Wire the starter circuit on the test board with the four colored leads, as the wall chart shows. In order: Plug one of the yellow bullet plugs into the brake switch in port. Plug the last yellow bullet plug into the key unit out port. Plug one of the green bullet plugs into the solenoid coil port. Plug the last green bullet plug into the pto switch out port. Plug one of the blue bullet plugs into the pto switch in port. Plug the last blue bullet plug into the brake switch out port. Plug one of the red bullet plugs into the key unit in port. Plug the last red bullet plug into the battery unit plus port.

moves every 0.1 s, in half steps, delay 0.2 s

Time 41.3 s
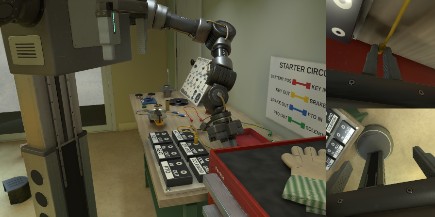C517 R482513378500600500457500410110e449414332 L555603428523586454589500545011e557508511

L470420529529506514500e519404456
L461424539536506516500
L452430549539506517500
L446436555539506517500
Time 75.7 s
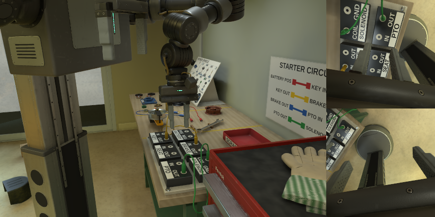C517 R482513378500600500457500410110e449414332 L510573431502599488401500484034e555481471

L501500502 B500500530
B500500541
R504500505 L502500506 B500500551
B500500560
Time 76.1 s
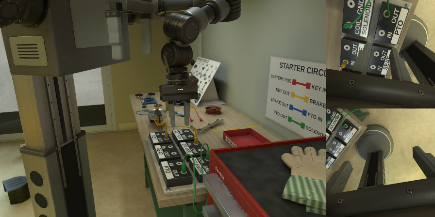C517 R486513382500600500463501407110e454414333 L511573436502599489402500478034e554481477

B500500567
L499500503500498500500 B500500573
B500500577
R499498503 B500500578
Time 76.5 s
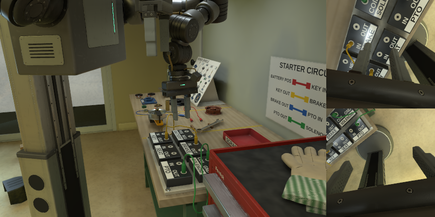C517 R499513395500600500481500402110e475414341 L514573453504599489408500460034e548481500

B500500577
B500500576
B500500572
B500500565
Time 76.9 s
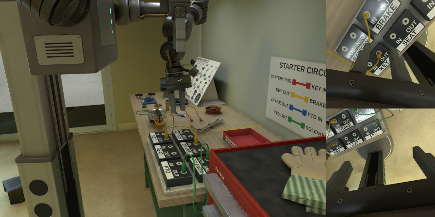C517 R511513415500600500504500400110e500414356 L512573475507599491421500439034e535481528

B500500558
B500500548
L501500497 B500500537
R500500496 B500500527
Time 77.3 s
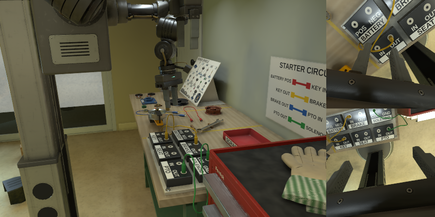C517 R517513432500600500522500403110e518414373 L506573491508599492433500426034e518481548

B500500514
R500500496 L500498496500502500500
R499500496
hold
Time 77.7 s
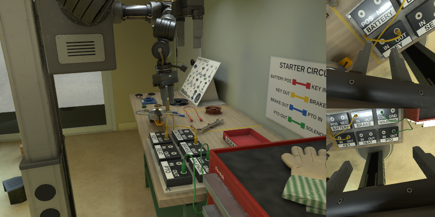C517 R518513438500600500529500404110e525414381 L504573497509599492438500421034e510481556

hold
hold
L500500506500506500500
L499500509503512501500
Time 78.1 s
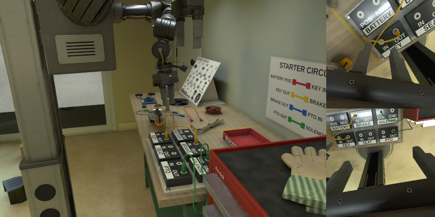C517 R518513437500600500529500404110e525414381 L504573496509599492438500422034e510481556

L501500514503522503500
L502500521503530503500
L502502527503536503500
L501502530503540503500
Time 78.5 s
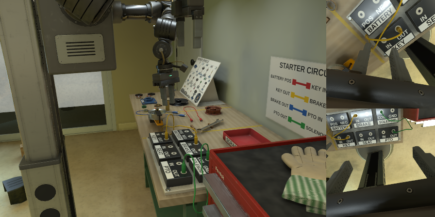C517 R518513437500600500529500404110e525414381 L504573498507600493430500429034e509481557

L502502533505542502500
L503502535506542504500
L503504540506540504500
L503504542505540502500
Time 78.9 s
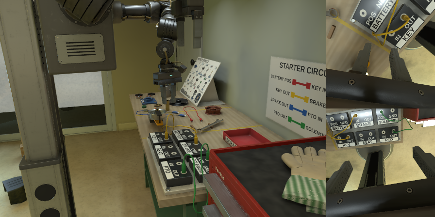C517 R518513438500600500529500404110e525414381 L505573504503600494413500450034e507480563

L504504548505540502500
L504504550507540502500e486488525
L503504552507540502500e485484527
L503504552506540500500
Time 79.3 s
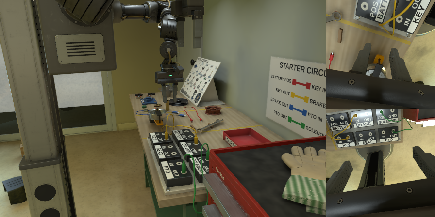C517 R518513438500600500529500404110e525414381 L505574512500600498403500475034e504480568

L506504554506540500500
L505508556506540500500
L506506560506542500500
L504506561506542500500
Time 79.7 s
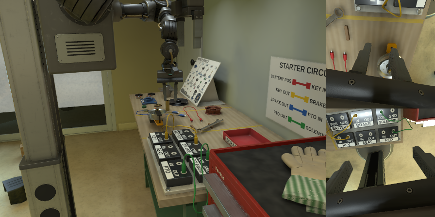C517 R518513438500600500529500404110e525414381 L506575523500600502400500502034e501478574

L505508562506540498500
L505510562506540498500
L505510562506540498500
L506510564506542498500
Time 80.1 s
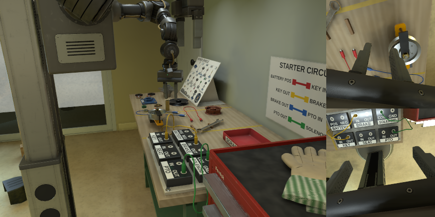C517 R518513438500600500529500404110e525414381 L508577535502600506404500530034e496477581

L506510564505542496500
L506510564505540496500e460496539
L506512564505540496500
L508512564507540495500
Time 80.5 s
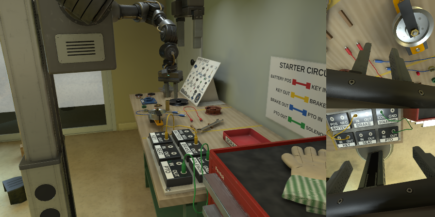C517 R518513438500600500529500404110e525414381 L509579547505600508416500555034e488478589

L506512564507542495500
L505514562505542496500
L506516560502540495500
L506516560504540494500
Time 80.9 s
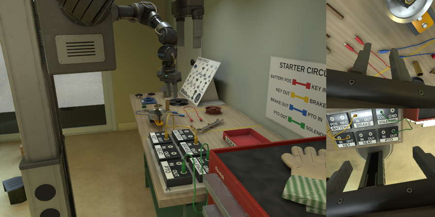C517 R518513438500600500529500404110e525414381 L510581560510599510435500576034e480478597

L505516558504540494500e438526539
L505516556502542495500e437524535
L504518554502542493500
L505520552502542493500
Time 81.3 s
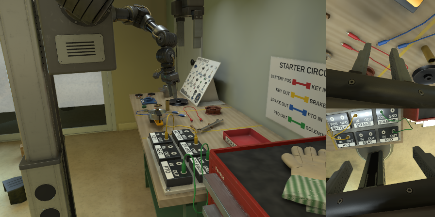C517 R518513438500600500529500404110e525414381 L512584571516598508457500590034e469481604

L504522550502542493500
L505522547502540493500
L504522543502540493500
L504522539502542493500
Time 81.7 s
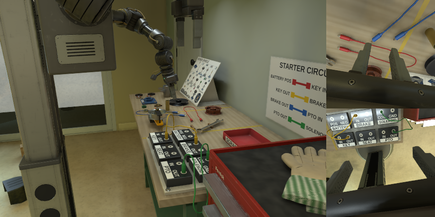C517 R518513438500600500529500404110e525414381 L513588581522598503484500599034e459484609

L504524537500542494500e465524509
L502526533500542494500
L502528532500540494500
L503532529500540494500
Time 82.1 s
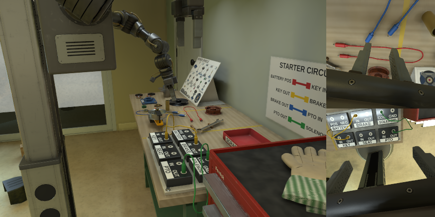C517 R518513438500600500529500404110e525414381 L514593589526597497511500599034e452487612

L503534525498536494500
L503538518499530496500
L500534511499518496500
L500528504499510498500
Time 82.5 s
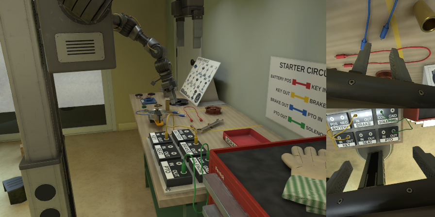C517 R518513438500600500529500404110e525414382 L514599594528596489536500593034e449491612

L499516503
L500506500
hold
hold
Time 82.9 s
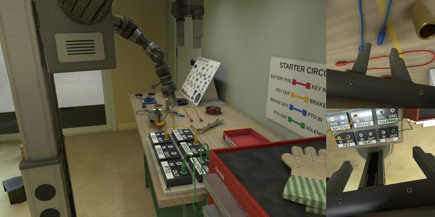C517 R518513438500600500529500404110e525414381 L514604596528595487542500591034e450494611

hold
L501504497497500493490
L501510497494500485500
L499518498491498478500
L500524500489498476500
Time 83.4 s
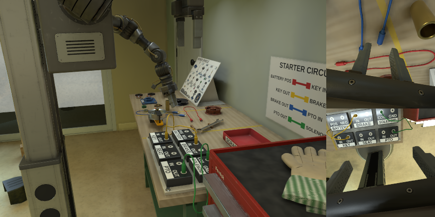C517 R518513438500600500529500404110e525414381 L515604595529595486542500591034e450494612

L500530500489498478500
L500530500493500481500
L499528498496500489500
L501522497
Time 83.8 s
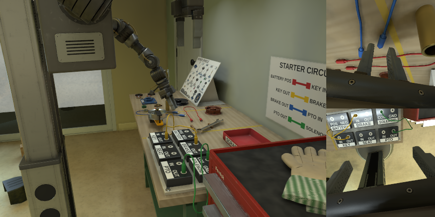C517 R518513438500600500529500404110e525414381 L515609595542589481542500591024e444500612

L501512497499500498500
hold
hold
L500500500500500500476
